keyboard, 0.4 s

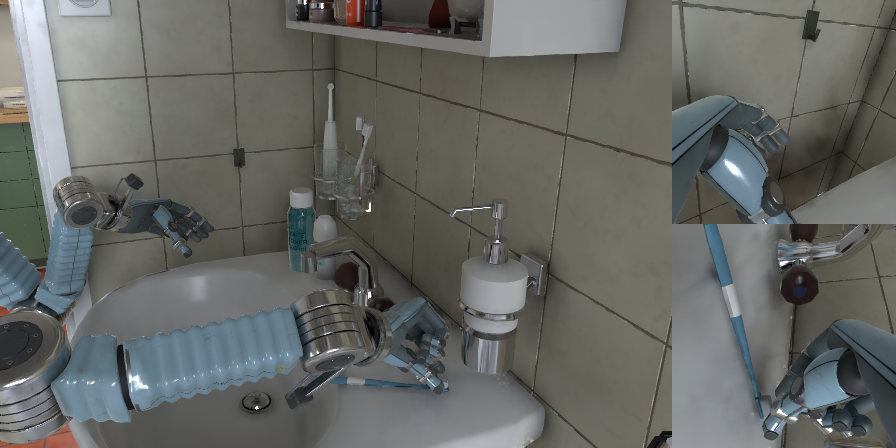R 128 461 685, 68 72 -11, 16 0 99, 6, tips 17 67 127, 16 110 127, 7 69 81, -9 63 72, -21 61 63. L -278 441 1115, 72 69 -9, -7 -6 -100, 108, tips 16 -23 126, 25 -155 127, 7 -155 127, -11 -156 122, -28 -156 103. Camera 616, 0 35 94, 100 0 0

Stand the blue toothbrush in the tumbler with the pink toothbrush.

R> f10 x1
